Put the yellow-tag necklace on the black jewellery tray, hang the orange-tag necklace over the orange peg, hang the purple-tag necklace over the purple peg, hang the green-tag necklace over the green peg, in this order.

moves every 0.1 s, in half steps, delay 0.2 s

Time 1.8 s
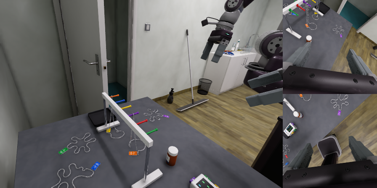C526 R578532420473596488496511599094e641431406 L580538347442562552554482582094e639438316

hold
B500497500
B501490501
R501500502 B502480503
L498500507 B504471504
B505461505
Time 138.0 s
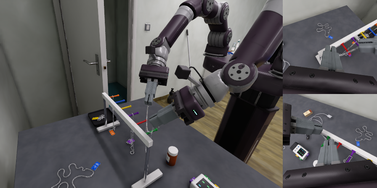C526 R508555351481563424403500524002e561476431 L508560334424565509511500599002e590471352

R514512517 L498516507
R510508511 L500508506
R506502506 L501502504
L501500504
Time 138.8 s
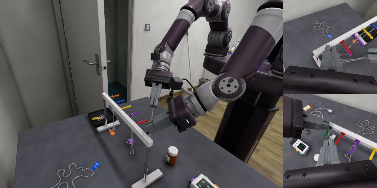C526 R512560355482564425403500524002e562476432 L507566336424565509512500599002e588475352

hold
hold
hold
hold
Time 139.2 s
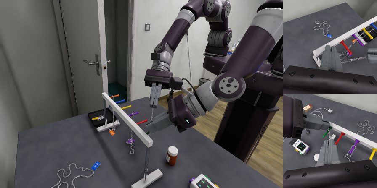C526 R512560355482564425403500524002e562476432 L507566336424565509512500599002e589475352

hold
hold
hold
hold
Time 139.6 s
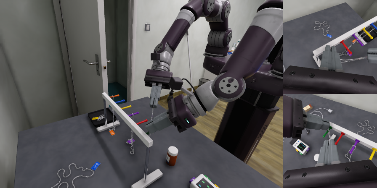C526 R512560355482564425403500524002e562476432 L507566336424565509512500599002e589475352

hold
hold
hold
hold
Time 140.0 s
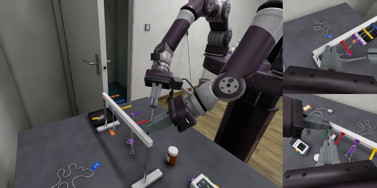C526 R512560355482564425403500524002e562476432 L507566336424565509512500599002e589475352

hold
hold
hold
hold
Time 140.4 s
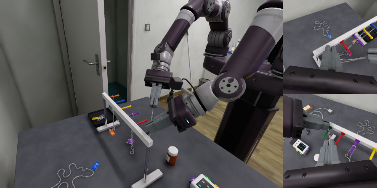C526 R512560355482564425403500524002e562476432 L507566336424565509512500599002e589475352

hold
R503514503
R503532503
R501556502
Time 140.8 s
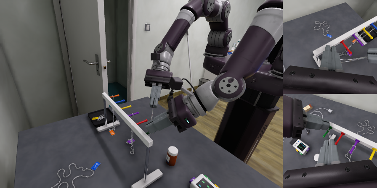C526 R512561355482564425403500524002e561477432 L507566336424565509512500599002e589475352

R501576502
R501586502
R501588504
R501588504
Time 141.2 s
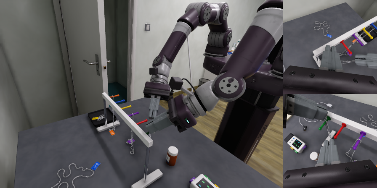C526 R512577355482564425403501524002e558489429 L507566336424565509512500599002e589475352

R501582504
R501562504
R501540504501500502512
R503520503
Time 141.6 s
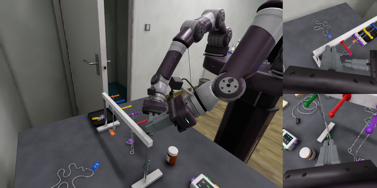C526 R512595355482564425403501524002e557505428 L507566336424565509512500599002e589475352

hold
hold
hold
hold
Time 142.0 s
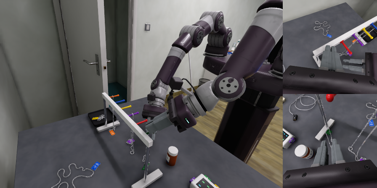C526 R512597355482564425403500523014e557507428 L507566336424565509512500599002e589475352

R501496504
R504488511
R505476522498500501504 L503498501500500500511
R510456537
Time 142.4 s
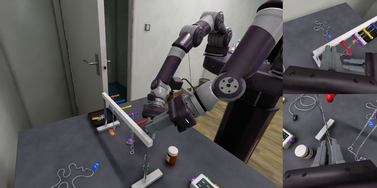C526 R512596356482564425403500524014e557506428 L507566336424565509512500599002e589475352

R515436546500500500511
R518420543
R518410536499500498509 L503494503
R517406532 L511486501
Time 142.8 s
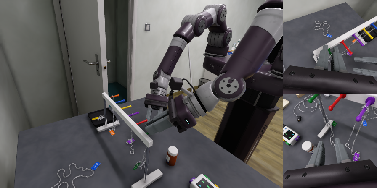C526 R514584365481563425403499524029e559492434 L507566336424565509512500599013e589475352

R516408531501498497509 L525474498500500500510
R516408531 L544454499
R515416527500498500503 L561436499500500500528
R512436519 L568428503
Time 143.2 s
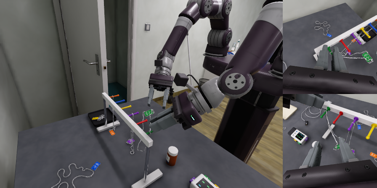C526 R517564372481564425403500524047e564473441 L512561335424565509512500599023e593469352

R509460514 L565432506500502500507
R504482507 L548448506
R501494502 L530468503
L513486502
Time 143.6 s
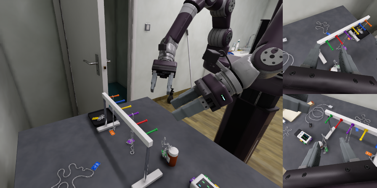C526 R519554375482563425403500524050e567466444 L526547336424564509512500599050e604456355

hold
L503498503
hold
hold
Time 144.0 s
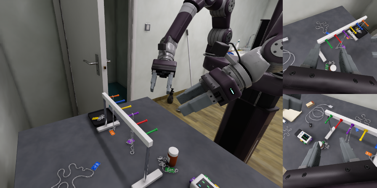C526 R519554374482563425403500523050e567466444 L527545336424564509512500599050e606454355

hold
L501498502
R501500502
R504510501
R508526499500500500505
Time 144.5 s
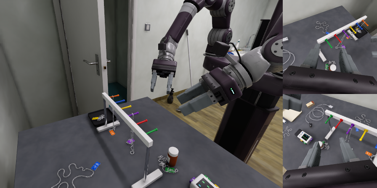C526 R519554374482563425403500523050e567466444 L527545336424564510512500599050e606454355

R513552496500498500500
R517574493500496500505
R520592491
R522598491500498500505
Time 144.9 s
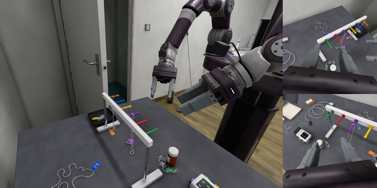C526 R521565373483564425402500522060e565473441 L527545336424564509512500599050e606454355

R522598491500496500500
R520596491501496502504
R522594491501496502500
R523588493
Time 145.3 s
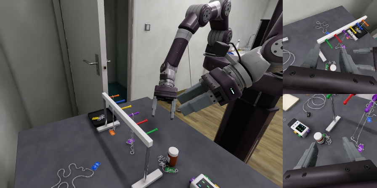C526 R525587370486564425402500519069e562491436 L527545336424564509512500599050e606454355

R515566495500498500500
R510540499
R506518500
R503504501
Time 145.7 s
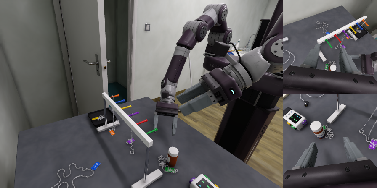C526 R528602368487565425401500517069e561504433 L527545336424564509512500599050e606454355

hold
hold
R498506492496494501481
R494516481490486501461
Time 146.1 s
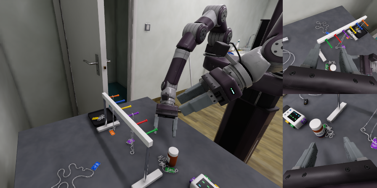C526 R528603368487564425401500517069e561505433 L527545336424564510512500599050e606454355

R491524471485478500500
R486530464484474501490
R490532463485478500500
R495530466488484502500
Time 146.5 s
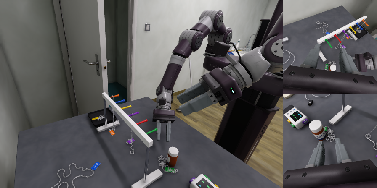C526 R526609362499557418400500502020e557517432 L527545336424564509512500599050e606454355

R500524473
R502516480498498501500
R503506491
R502500499
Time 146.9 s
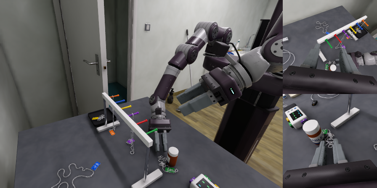C526 R526614355505553415400500494020e556529431 L527545336424564509512500599050e606454355

hold
hold
R500498500
R501500496
R502504493
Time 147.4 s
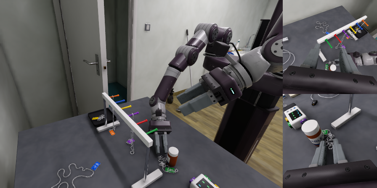C526 R525615355505553415400500494020e557530431 L527545336424564510512500599050e606454355

R503506495
R501504497
R503504501
R501504502
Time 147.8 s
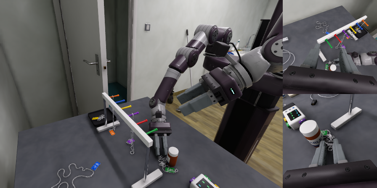C526 R526616353505553415400500494020e557532430 L527545336424564510512500599050e606454355

R501504502
R503506501
hold
R503504501
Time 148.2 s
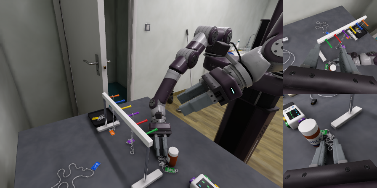C526 R526617353505553415400500494020e557533430 L528545336424564509512500599050e606454355

hold
R503502503500500500496
R503500501
R503500501502500499496
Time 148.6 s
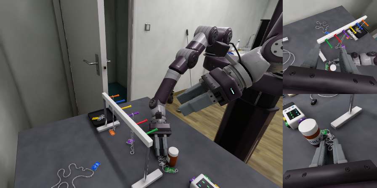C526 R526617353505552415400500494016e557533430 L527545336424564510512500599050e606454355

hold
R503500501500500500497
hold
R503500503500500500497
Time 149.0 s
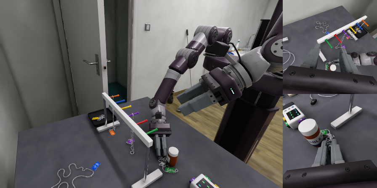C526 R525617353505553415400500494009e557533430 L527545336424564510512500599050e606454355

hold
hold
R503502501
R503502501500500500497
hold
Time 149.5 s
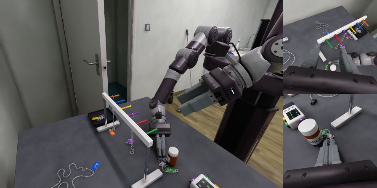C526 R525617353505553415400500494005e557533430 L527545336424564510512500599050e606454355

hold
hold
R501494504
R500490506502500499505
R499478509502502499500
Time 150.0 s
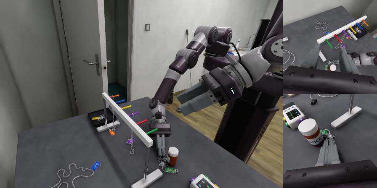C526 R525617353505553415400500494002e557533430 L527545336424564510512500599050e606454355

R498468513502504499500
R495454516504506501500
R494442519506510500500
R492428521506512500500
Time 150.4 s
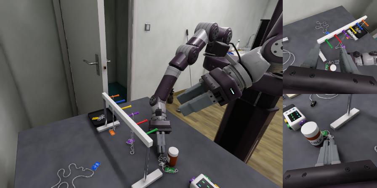C526 R525612355502554416400500497003e556524431 L527545336424564510513500599050e606454355

R491420524508514498500
R490410526510516497500
R492404528510518499500
R494398527510516499500
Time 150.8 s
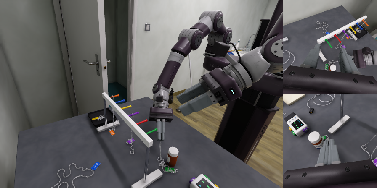C526 R523596360494559419400500508003e558503432 L527545336424564510513500599050e606454355

R495398525510514499500
R493394525508514498500
R495396525506510498500
R497396524504508499500
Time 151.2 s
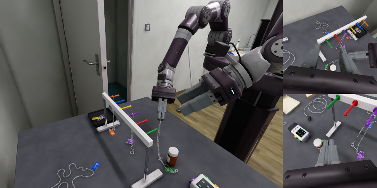C526 R521574366484564425402500520002e564480436 L527545336424564510513500599050e606454355

R499400523504506499500
R499412521502504499500
R500422519502502499500
R500436515
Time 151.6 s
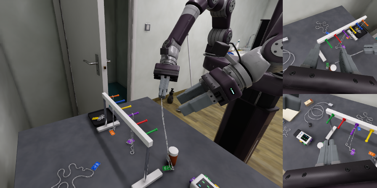C526 R520553371480566428404500526002e570463442 L527545336424564510513500599050e606454355

R502450512500502500500
R501462508
R500474506
R499486504
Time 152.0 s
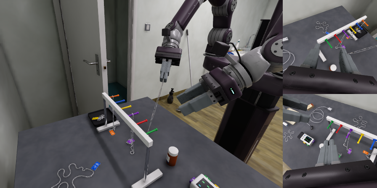C526 R520540374479566428404500528002e574455446 L527545336424564510513500599050e606454355

R501494504
hold
hold
hold
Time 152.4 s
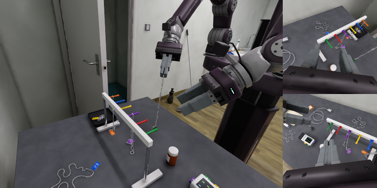C526 R520538374479566428404500528002e574454447 L527545336424564510512500599050e606454355

hold
hold
hold
hold
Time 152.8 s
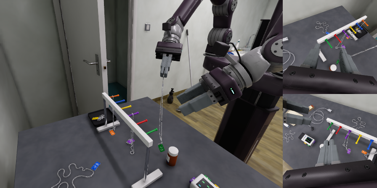C526 R520538374479566428404500528002e574454447 L527545336424564510512500599050e606454355

hold
hold
hold
hold
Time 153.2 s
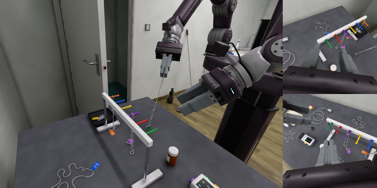C526 R520538374479566428404500528002e574454447 L527545336424564510512500599050e606454355

hold
hold
hold
hold
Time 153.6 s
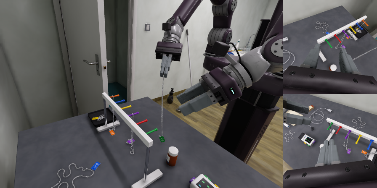C526 R520538374479566428404500528002e574454447 L527545336424564510512500599050e606454355

hold
hold
hold
hold
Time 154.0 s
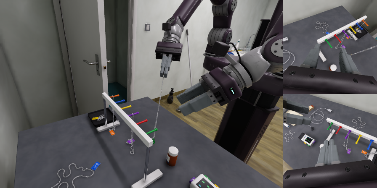C526 R520538374479566428404500528002e574454447 L527545336424564510512500599050e606454355

hold
hold
hold
hold
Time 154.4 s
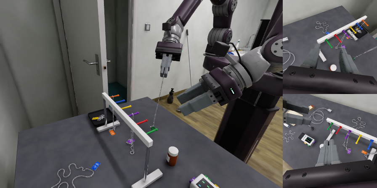C526 R520538374479566428404500528002e574454447 L527545336424564510512500599050e606454355

hold
hold
hold
hold
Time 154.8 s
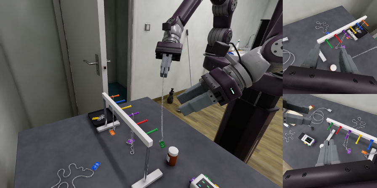C526 R520538374479566428404500528002e574454447 L527545336424564510512500599050e606454355

hold
hold
hold
hold
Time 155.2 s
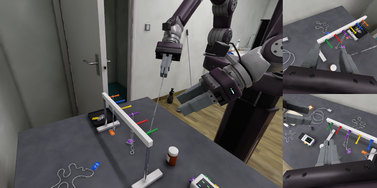C526 R520538374479566428404500528002e574454447 L527545336424564510512500599050e606454355

hold
hold
hold
hold
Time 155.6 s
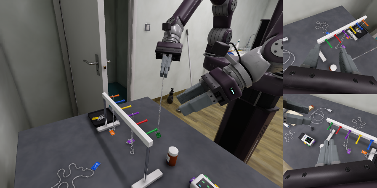C526 R520538374479566428404500528002e574454447 L527545336424564510512500599050e606454355

hold
hold
hold
hold
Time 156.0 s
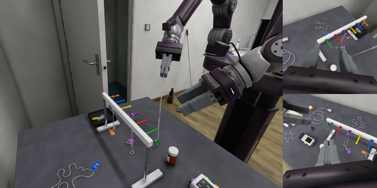C526 R520538374479566428404500528002e574454447 L527545336424564510512500599050e606454355

hold
hold
hold
hold
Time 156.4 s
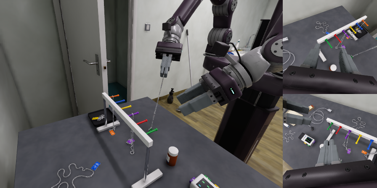C526 R520538374479566428404500528002e574454447 L527545336424564510512500599050e606454355

hold
hold
hold
hold
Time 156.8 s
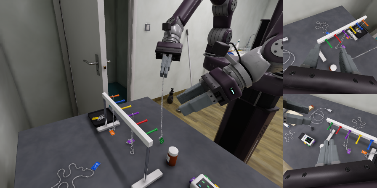C526 R520538374479566428404500528002e574454447 L527545336424564510512500599050e606454355

hold
hold
hold
hold
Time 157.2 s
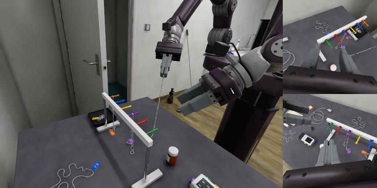C526 R520538374479566428404500528002e574454447 L527545336424564510512500599050e606454355

hold
hold
hold
hold
